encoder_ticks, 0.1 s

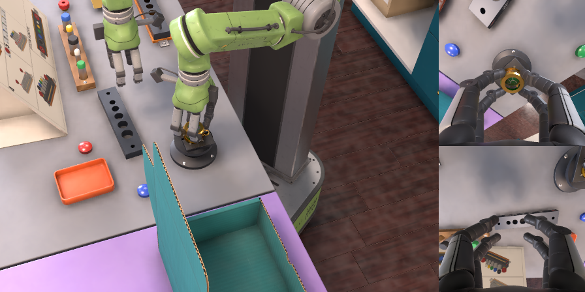R joints -16 -33 69 70 129 135 91, 408 -101 119, 0 0 -100, 58 82 0, 42, tips 18 -29 147, 18 29 146, -18 29 146, -18 -29 146. L joints -17 -6 19 99 122 145 151, 420 95 78, 0 0 -100, -98 -22 0, 23, tips 19 20 146, 18 -19 146, -18 -18 145, -18 19 146. Torso joints 847. Base. Camera 1101 606 1056, -53 -35 -77, -58 81 4
1861,1673,2836,2848,3521,3589,3084,42,18,-29,147,18,29,146,-18,29,146,-18,-29,146,1855,1982,2263,3169,3433,3702,3770,23,19,20,146,18,-19,146,-18,-18,145,-18,19,146,847,0,0,2048

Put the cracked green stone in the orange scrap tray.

1861,1673,2836,2848,3520,3589,3085,42,18,-29,147,18,29,147,-18,29,147,-18,-29,147,1885,1958,2332,3160,3362,3788,3668,7,18,11,143,19,-4,141,-17,-5,141,-17,5,140,848,0,0,2048
